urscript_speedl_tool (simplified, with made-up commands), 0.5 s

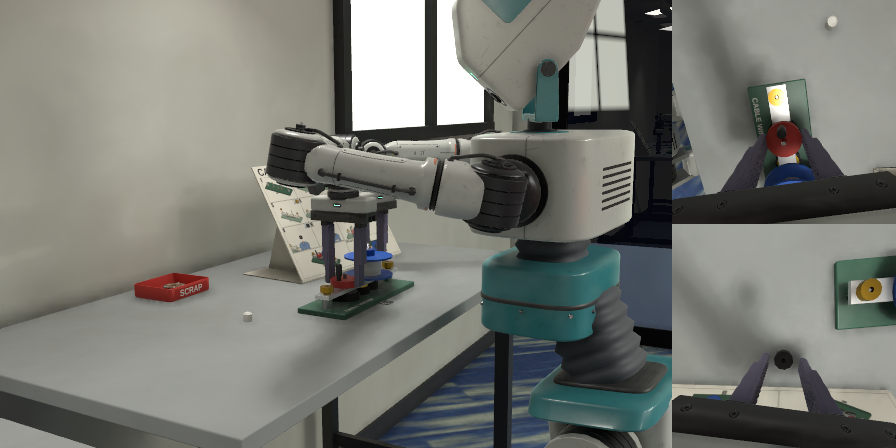R 85 360 1778, 0 100 0, -70 0 -72, 50. L 11 336 1462, 0 100 0, -86 0 52, 57. Base. Camera 394, 0 15 99, 100 2 0

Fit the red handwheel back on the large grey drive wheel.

right: speedl(in_tool([-0.002, -0.002, 0.032, 0.00, 0.00, 0.00]), a=5)
right: rq_move(155)
left: speedl(in_tool([0.001, 0.000, 0.002, 0.00, 0.00, 0.00]), a=5)
left: rq_move(112)
set_base([0.000, 0.000, 0.000])
